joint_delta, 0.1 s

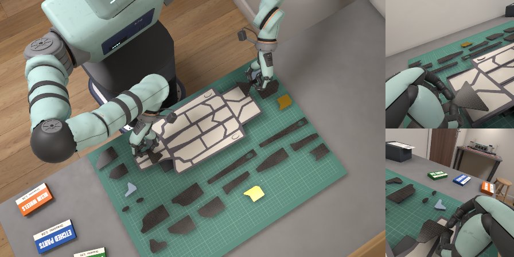R joints 133 51 -105 132 -142 133 -21, 467 -171 72, 51 -5 -86, -9 -100 1, 5, tips 14 26 90, 16 49 91, 6 37 54. L joints 100 103 -86 133 89 -33 73, 496 209 69, -5 -50 -87, -99 13 -2, 4, tips 15 -26 90, 16 -49 92, 5 -37 55. Torso joints 105. Base. Camera 698 -192 1016, -21 17 -96, 63 77 0

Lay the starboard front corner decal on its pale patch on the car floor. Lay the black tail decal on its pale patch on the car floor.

R476414536382630586620495t500504499i500497499m500500500 L503466505493463486555496t500497498i501504498m500500501 T501 B500500500
